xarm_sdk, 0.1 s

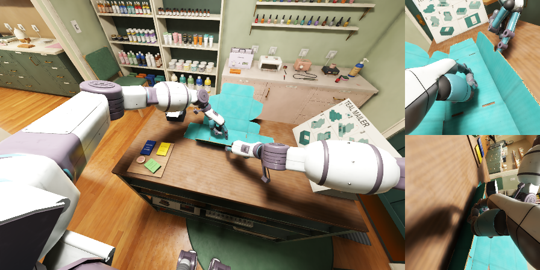R 571 -80 70, 64 -14 -75, 16 99 -4, 0, tips 45 96 117, 40 136 150, 8 50 80. L 689 87 14, -21 2 -98, -9 100 4, 0, tips 45 -96 117, 40 -136 149, 7 -50 80. Base. Head 14 49. Camera 111 20 660, 64 16 -75, 25 -97 0
right.set_servo_cartesian([570.9, -79.6, 69.8, -176.8, 41.0, 172.8])
right.set_gripper_position(0)
right.move_thumb(44.7, 96.0, 117.3)
right.move_index(39.8, 135.7, 149.7)
right.move_middle(7.8, 49.7, 80.2)
left.set_servo_cartesian([689.0, 87.5, 14.0, 177.9, -11.9, -174.6])
left.set_gripper_position(0)
left.move_thumb(44.6, -96.0, 117.0)
left.move_index(40.4, -136.2, 149.4)
left.move_middle(7.4, -49.6, 79.8)
base.move(0.0, 0.0, 0.0)
head.move(14.4, 48.6)

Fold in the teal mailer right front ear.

right.set_servo_cartesian([571.9, -79.7, 69.8, -176.7, 40.9, 172.8])
right.move_thumb(44.2, 95.8, 116.9)
right.move_index(39.9, 135.6, 149.7)
right.move_middle(7.8, 49.8, 80.2)
left.set_servo_cartesian([687.4, 88.6, 7.9, 176.0, -11.8, -174.6])
left.move_thumb(44.6, -95.9, 117.0)
left.move_index(39.3, -130.2, 152.0)
left.move_middle(7.3, -49.6, 79.8)
base.move(0.0, 0.1, 0.0)
head.move(14.2, 48.5)
